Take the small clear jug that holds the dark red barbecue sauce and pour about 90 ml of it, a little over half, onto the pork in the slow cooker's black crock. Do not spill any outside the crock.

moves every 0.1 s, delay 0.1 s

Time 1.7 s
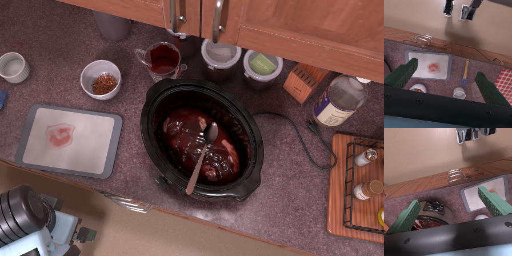C571 R440688259500600500404500529110e467660192 L374688288501600500404501527110e304656311

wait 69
R501500500500501500500
R504501500501505502500
R508503499503509503500
R511505499504513505500e507515491
R514507500504516506500e508518489
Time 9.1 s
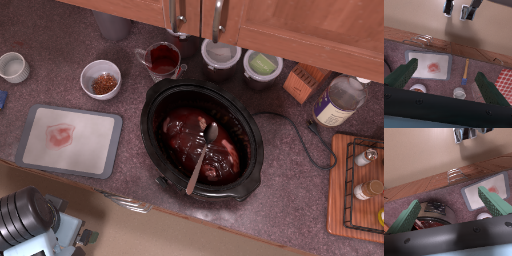C571 R442689259498600502406497535110e468663191 L374688288501600500404501527110e304656311

R515509501505520508500e510523489
R516512502505522510500e512529490
R516515504504523512500e513532492
R516517507503524513500
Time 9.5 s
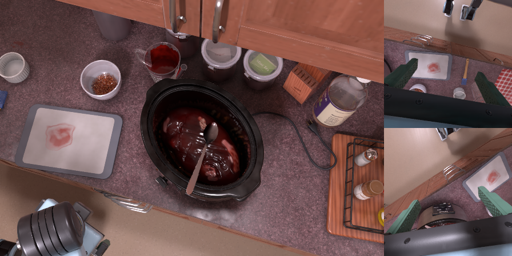C571 R448693260487599511421483559110e473673186 L374688288501600500404501527110e303656311

R513518511502525514500
R509520514501524515500
R505521517499522515500e513535510
R502520520498520514500e513535516
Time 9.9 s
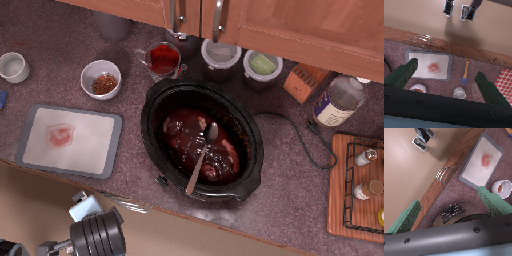C571 R454701264472594521453468582110e479688186 L374688288501600500404501527110e303656311

R498519523497519513500e512532520
R493516524496517512500e511527522
R490515524495514511500
R489513524495512510500e508519525
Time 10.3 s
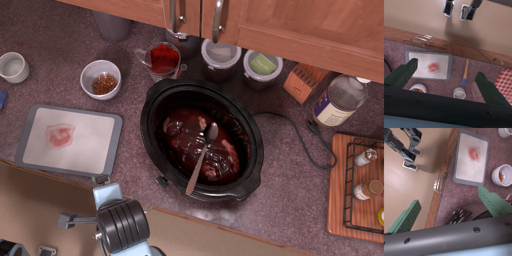C571 R453709273461588526484466593110e484702194 L374688288501600500404501527110e303656311

R488510522495510508500e506515524
R488507519495508506500e505509521
R489505515496507504500
R491504512497505503500
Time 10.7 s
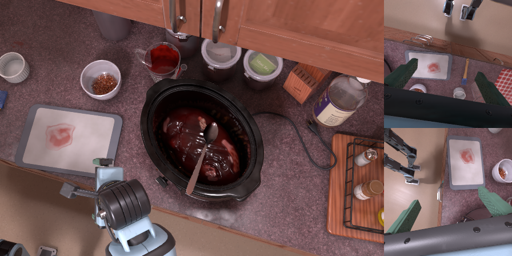C571 R448714283454585526503473596110e486708205 L374688288501600500404501527110e303655311

R494502508498503502500
R497501504
hold
hold
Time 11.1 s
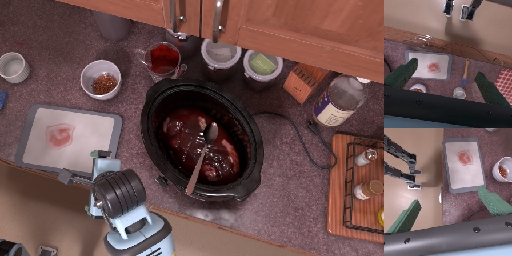C571 R445715286453585525509476597110e486710210 L374688288501600500404501527110e304656311

hold
hold
R500501510500506501496
R500503521499512502490
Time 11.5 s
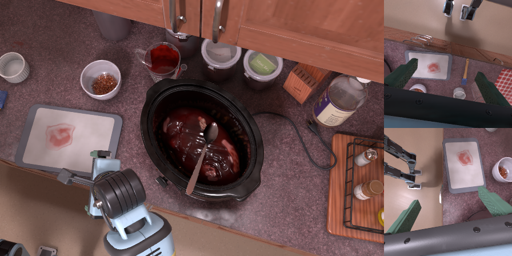C571 R445715286453585525508476597110e486710210 L374688288501600500404501527110e304656311

R500504532498517503500e501506520
R500504539498520503493
R501505546499524503500
R501506549499526503492
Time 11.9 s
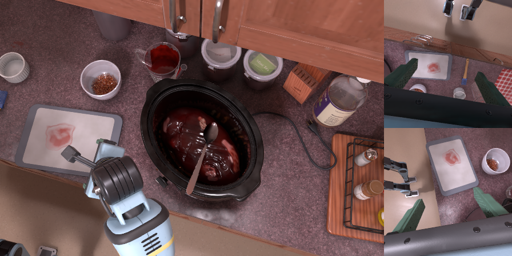C571 R445716299457584533531479593093e486712218 L374688288501600500404501527110e304656311

R501506551499527503500
R501507552499527503493
R502508552499527504500
R502508551500527504493
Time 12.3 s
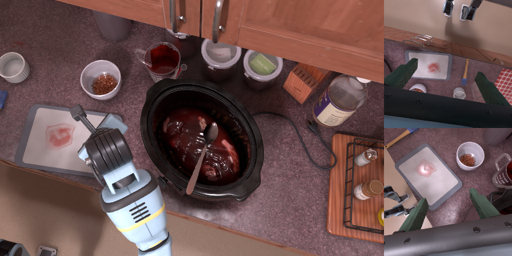C571 R445719320469583546565483574078e484716234 L374688288501600500404501527110e304656311

R503508550501528503500
R503510550501528503492
R503511550501527504500
R504512549501527504493
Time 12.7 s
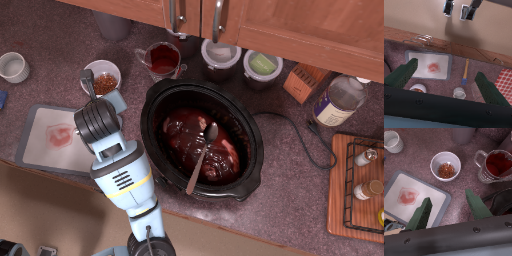C571 R445723341485582555589488543063e478717250 L374688288501600500404501527110e304656311

R505513548502527503500
R506514547502527503495
R506516545502527503500
R507518543503527503500
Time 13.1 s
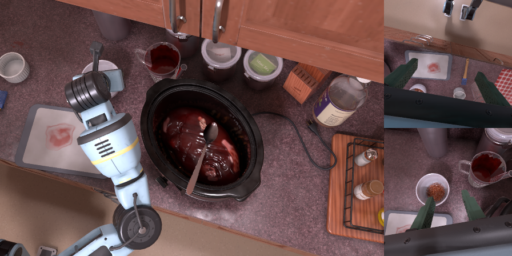C571 R447729362503581559600493505051e469718265 L374688288501600500404501527110e304656311

R508521541503528502500
R509523537503527502500
R509523531503525501500
R509523526503524501500
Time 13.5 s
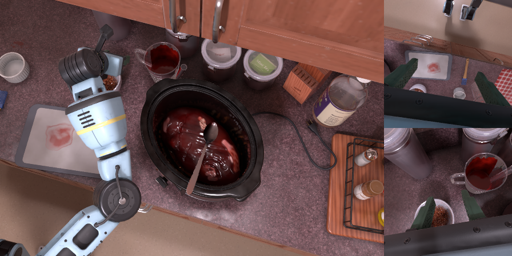C571 R450737379523579556594497466051e457719278 L374688288501600500404501527110e304656311

R508520519503520501500
R507517512502514501500
R505510505501508500500
hold
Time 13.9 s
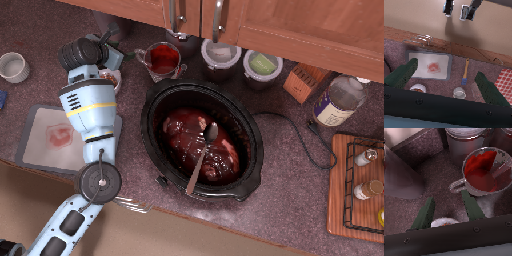C571 R453746388537578550581500441051e446719286 L374688288501600500404501527110e304656311

hold
hold
hold
hold
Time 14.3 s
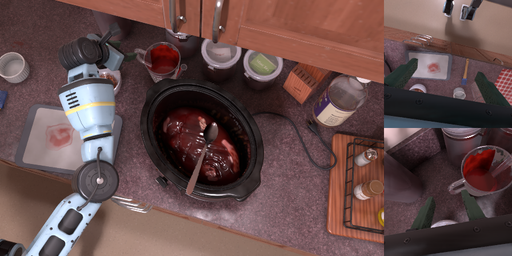C571 R453746388539578550579500439051e445720287 L374688288501600500404501527110e304656311

R500500500
hold
hold
hold
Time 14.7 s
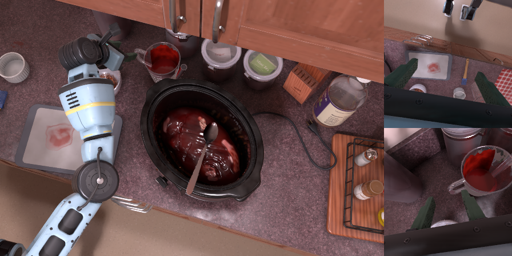C571 R454746388539578550579500439051e445720286 L374688288501600500404501527110e304656311

hold
hold
hold
hold
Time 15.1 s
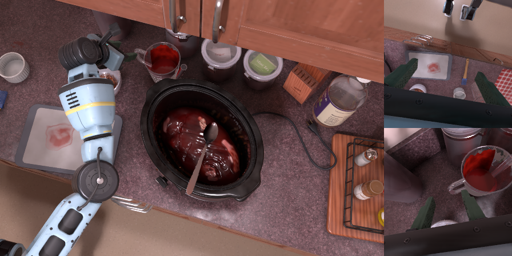C571 R454746388539578550579500439051e445720286 L374688288501600500404501527110e304656311

hold
hold
hold
hold
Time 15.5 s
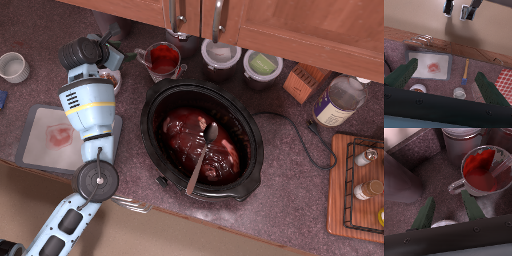C571 R454746388538578550579500439051e445720287 L374688288501600500404501527110e304656311

hold
hold
hold
hold
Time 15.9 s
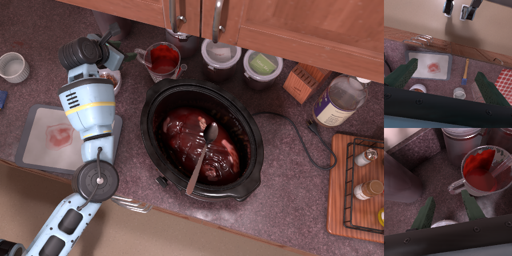C571 R453746388538578550579500439051e445720287 L374688288501600500404501527110e304656311

hold
hold
hold
hold
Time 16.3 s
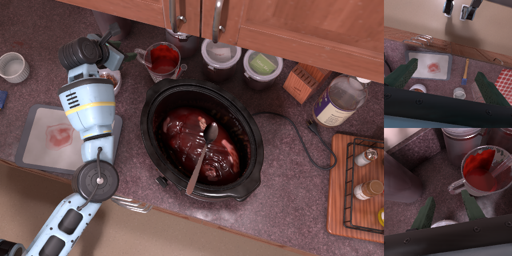C571 R453746388538578550579500439051e445720287 L374688288501600500404501527110e304656311

hold
hold
hold
hold
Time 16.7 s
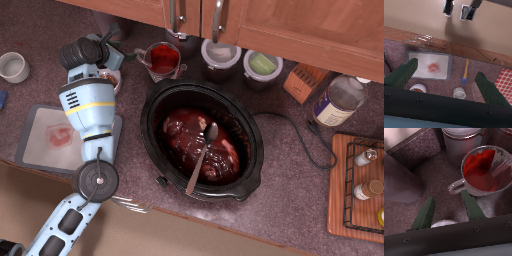C571 R454746388538578550579500439051e445720286 L374688288501600500404501527110e304656311

hold
hold
hold
hold
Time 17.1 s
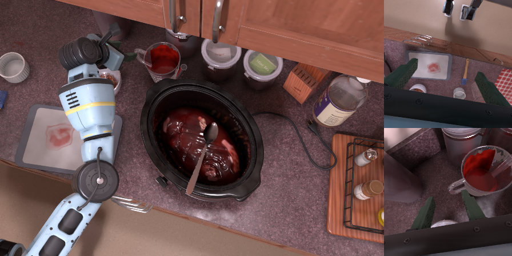C571 R454746388538578550579500439051e445720286 L374688288501600500404501527110e304656311

hold
hold
hold
hold
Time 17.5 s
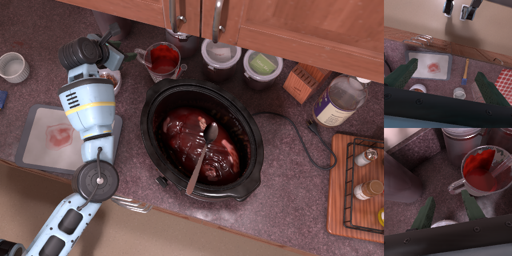C571 R454746388538578550579500439051e445720286 L374688288501600500404501527110e304656311

hold
hold
hold
hold
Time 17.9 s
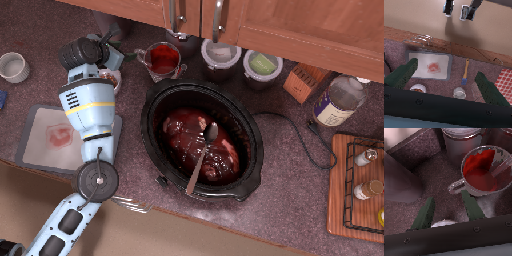C571 R454746388538578550579500439051e445720286 L374688288501600500404501527110e304656311

R502507503500500500497
R504515505
R506523507500500500496
R508527508500499500492
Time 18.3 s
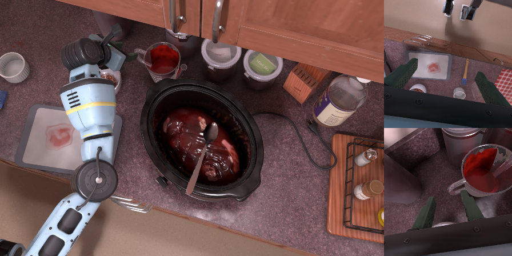C571 R454749389538578550579500439048e444720287 L374688288501600500404501527110e304656311

R508527509
R508524509500500500496
R507520509
R507517508500500500497
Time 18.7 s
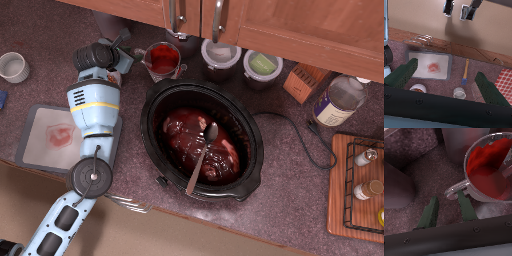C571 R458760393538578550579500439036e439723289 L374688288501600500404501527110e304656311

R505512507
R503508505
R502504503
hold
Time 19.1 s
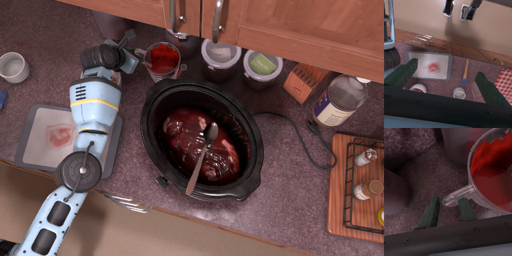C571 R460766396538578550579500439033e433722292 L374688288501600500404501527110e304656311

hold
R500500500500500500467
hold
hold
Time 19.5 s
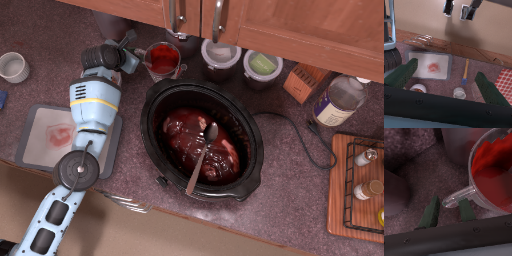C571 R460767396538578550579500439031e432722292 L374688288501600500404501527110e304656311

hold
hold
R498499501
R498496501
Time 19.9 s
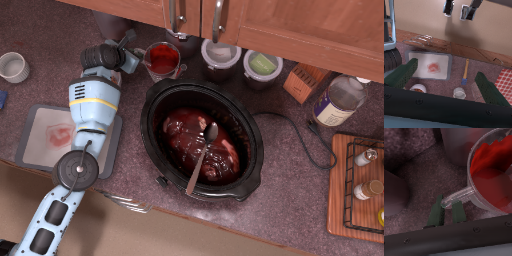C571 R461766396539578549579498439014e432722292 L374688288501600500404501527110e304656311

R498491501
R496486500
R496480498
R495476496
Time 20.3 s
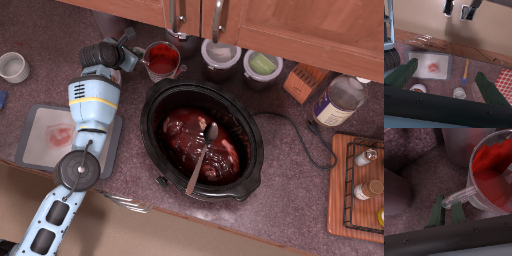C571 R460763396538578550579500439012e434721292 L374688288501600500404501527110e304656311

R494479496500500499500
R495483497
R497490498
hold
